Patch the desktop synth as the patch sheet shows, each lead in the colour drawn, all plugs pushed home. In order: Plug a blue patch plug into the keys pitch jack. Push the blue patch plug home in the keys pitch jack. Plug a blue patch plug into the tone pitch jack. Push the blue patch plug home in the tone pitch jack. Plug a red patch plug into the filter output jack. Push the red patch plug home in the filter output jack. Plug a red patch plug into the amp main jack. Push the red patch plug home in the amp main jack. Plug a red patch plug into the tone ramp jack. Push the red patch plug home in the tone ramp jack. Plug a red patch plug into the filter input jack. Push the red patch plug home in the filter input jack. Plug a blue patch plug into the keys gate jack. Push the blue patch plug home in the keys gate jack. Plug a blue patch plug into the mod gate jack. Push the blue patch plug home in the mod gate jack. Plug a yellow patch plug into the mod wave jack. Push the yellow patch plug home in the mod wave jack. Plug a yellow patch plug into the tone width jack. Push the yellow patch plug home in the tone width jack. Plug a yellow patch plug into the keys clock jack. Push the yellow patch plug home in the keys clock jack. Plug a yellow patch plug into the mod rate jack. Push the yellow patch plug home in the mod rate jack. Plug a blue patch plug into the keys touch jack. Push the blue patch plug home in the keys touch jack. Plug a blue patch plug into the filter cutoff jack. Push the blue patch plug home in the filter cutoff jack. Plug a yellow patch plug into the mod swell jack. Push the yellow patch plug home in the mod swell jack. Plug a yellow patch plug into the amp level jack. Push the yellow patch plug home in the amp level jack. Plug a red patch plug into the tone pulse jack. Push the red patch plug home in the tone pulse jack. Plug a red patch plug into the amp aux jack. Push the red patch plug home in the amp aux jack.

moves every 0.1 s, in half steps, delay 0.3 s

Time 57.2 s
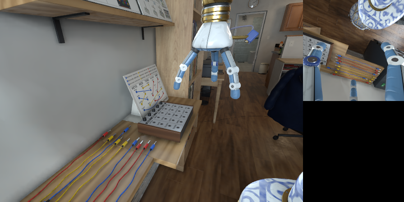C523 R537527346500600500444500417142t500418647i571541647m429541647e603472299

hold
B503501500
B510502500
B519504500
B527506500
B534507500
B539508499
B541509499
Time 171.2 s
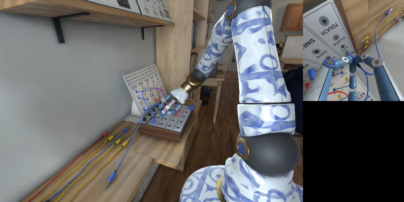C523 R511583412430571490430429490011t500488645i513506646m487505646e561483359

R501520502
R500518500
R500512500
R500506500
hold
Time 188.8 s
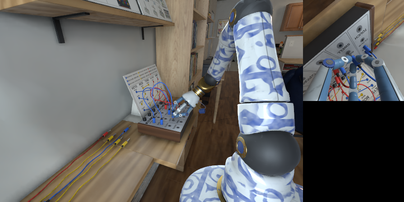C523 R528590420432573500427432496012t500487646i513507646m487506646e566486362

Rt500499500i498500499m501500499
Rt500496501i501501500m499502500
Rt500494501i503503501m496503501
Rt500494501i504503501m496503501
hold
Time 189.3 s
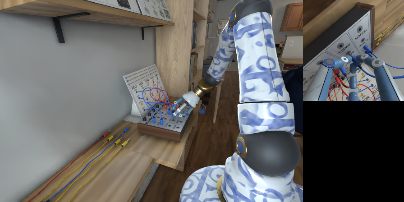C523 R528590420432573500427432496014t500486646i514507646m486507646e566485362

hold
R497498500499500486500
R492496499500500467500
R489494499500500454500
R489494499499502447500
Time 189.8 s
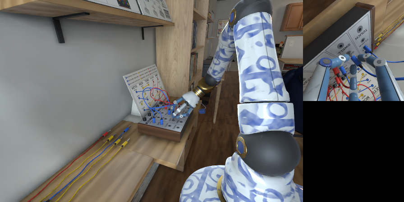C523 R528590420435576500424435497024t500480647i518510647m483510647e565485361

R487494500498502443500
R484494500500500442500
R486494501501500446500
R488496501500500452500t500502500i498499500m502499500
R494498502501500469500t500505500i495497500m505498500
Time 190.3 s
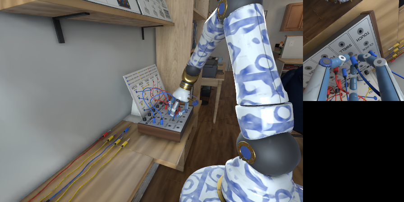C523 R526589419477597500403477497024t500480647i518510647m482510647e551481353

Rt500505500
Rt500505500i495497500m505497500
Rt500505500i495497500m505497500
Rt500505500i495497500m505497500
Rt500503498i495497497m505497497
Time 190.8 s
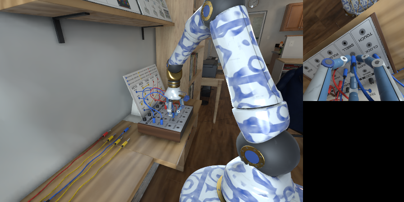C523 R525588420499600500400499497014t500485647i513508647m487508647e543482353

Rt500515491i480488486m520489486
Rt500526482i468482472m532482472
Rt500530478i464479465m536480466
Rt500529479m535480467
R500504500t500528480
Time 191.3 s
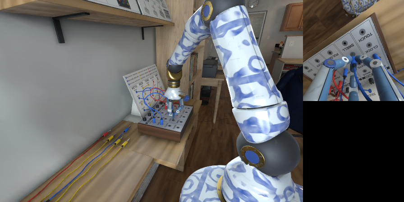C523 R525588420499600500400500497007t500489646i510506646m490506646e543482353

R500512500
R500516500
R500524500
R500530500499500498500
R500532500
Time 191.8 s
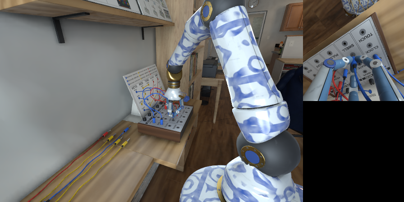C523 R525589420499600501400499497006t500489645i510506646m490506646e543482353

R499530498
R500530500
R499520498
R499516498
hold
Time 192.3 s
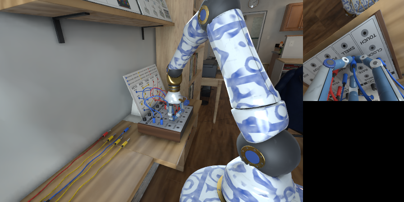C523 R525594420500600500400500497006t500489645i510506646m490505645e542484356

hold
R500506500500500500500
R498500501t500523486i472484478m528484478
R498498501t500508496i489494494m511494494
Rt500499500i499500500m499500500
Ri500501500
Rt500499499i501501499m499501499
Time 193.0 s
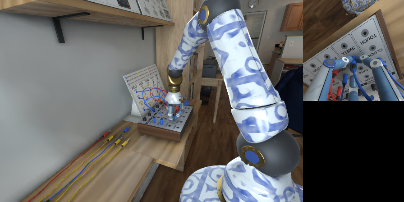C523 R525594420500600500400500497007t500488646i510506646m490505646e542484355

Rt500499499i501501499m499501499
Rt500495500i504503500m495503500
Rt500494500i505503500m495504501
Rt500495501
Rt500498501m498502501
Rt500499501i502501501m498501501
R502496499501500504500
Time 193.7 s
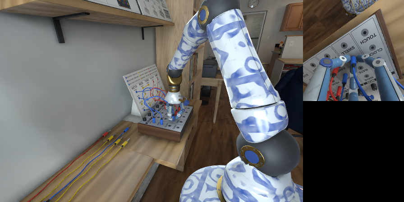C523 R525594420500600501400500497021t500480646i516509646m484509646e542484355

R504488499500500510500
R508480501500500520500
R510476500500500533500
R512474499500500546500
R513474500501500553500
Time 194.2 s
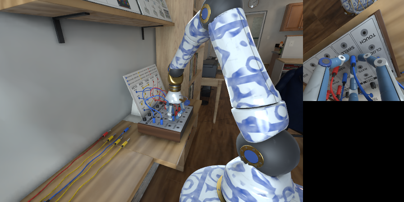C523 R525592420494600501400494497026t500479647i518511647m482510647e546482354

R517472502500498556500
R523466500501498553500
R532452498501500543500
R540434496500500533500
R545414490500500520500
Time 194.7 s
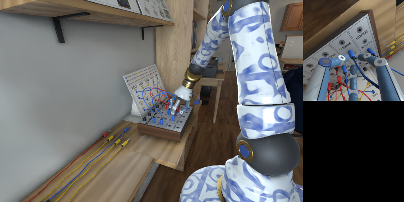C523 R528585420453588501412453496026t500479647i519511647m482510647e561480354

R548400483496498508500
R543392477491496502500
R533392471485494497500
R508408468477492493500
R478430466470488491500
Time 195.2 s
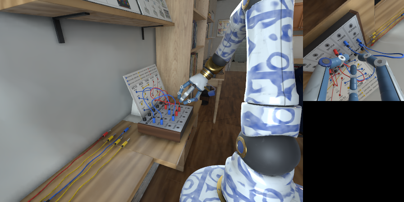C523 R539562417436577500423436497026t500479647i519511647m482510647e566476344

R442460464466486489500
R409484462464486490500
R390500460470488488500
R383506457478488484500
R384514456492484481500
